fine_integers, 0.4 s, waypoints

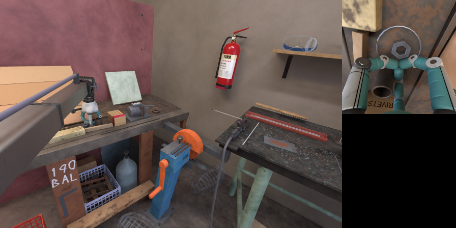R 946 420 672, 0 0 -100, 79 61 0, 3, tips 0 -9 132, 8 4 132, -9 5 132. Camera 254 -205 1154, 89 21 -40, 26 -96 9
94589,41990,67232,-13825,-28173,-17,326,0,-948,13188,849,386,13187,-877,497,13154

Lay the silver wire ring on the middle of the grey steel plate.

94579,41981,67247,-13825,-28172,-16,1622,0,-1568,13266,1375,750,13288,-1337,799,13245
